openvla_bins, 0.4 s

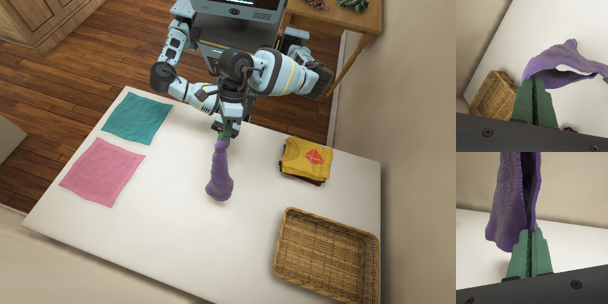R -35 -19 875, -26 87 -42, -89 -38 -24, 3. L -6 -36 646, -12 85 51, -13 -52 84, 3. Base. Camera 969, 5 -46 -88

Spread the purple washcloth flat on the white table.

128 128 128 128 128 128 0 128 128 128 128 128 128 6 128 128 128
